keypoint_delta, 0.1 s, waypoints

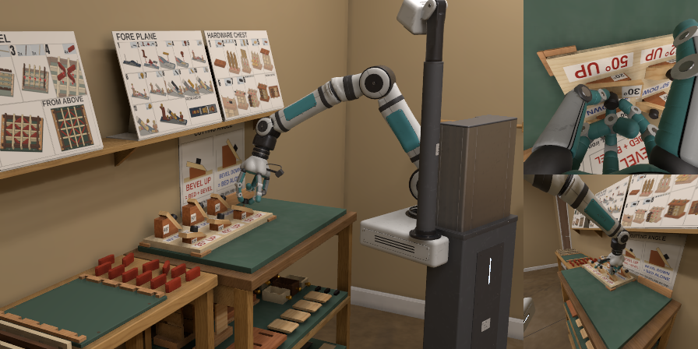R -56 558 2138, -31 92 -23, -95 -31 4, 20, tips 0 -16 146, 109 -35 131, 13 15 147, -11 15 148, 20 6 93. Base. Camera 1473, 0 22 98, 100 0 0

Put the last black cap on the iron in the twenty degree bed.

R499503499487496499516505497t500507496i502499498m498494497r502493497l500500500 B500500500
